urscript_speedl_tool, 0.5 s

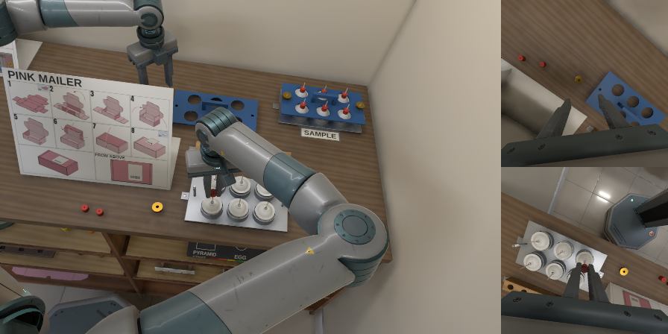R 0 833 456, 0 100 0, -98 0 -21, 16. L -185 818 794, 0 100 0, 75 0 66, 67. Base. Camera 950, 10 84 54, 99 -12 0

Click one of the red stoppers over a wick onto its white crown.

speedl(in_tool([-0.001, 0.000, 0.079, 0.00, 0.00, 0.00]), a=5) # right
rq_move(255) # right
speedl(in_tool([0.000, 0.000, 0.000, 0.00, 0.00, 0.00]), a=5) # left
rq_move(122) # left
set_base([0.000, 0.000, 0.000])
